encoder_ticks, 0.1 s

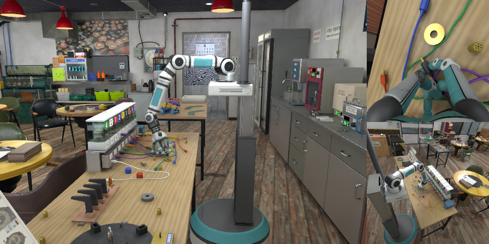R joints -27 78 80 39 45 27, 430 318 842, -44 27 -86, 72 -46 -51, 39, tips 0 28 100, 13 -2 145, 16 22 108, -16 22 108, -13 -2 145. Torso joints 919. Base. Camera 106 2040 1418, 12 -97 -21, -99 -12 -1
1736,2937,2962,2487,2564,2350,39,0,28,100,13,-2,145,16,22,108,-16,22,108,-13,-2,145,919,0,0,2048

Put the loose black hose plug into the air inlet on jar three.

1748,2916,2970,2472,2577,2356,39,0,28,100,-2,0,135,15,22,109,-16,22,108,2,1,135,919,0,0,2048
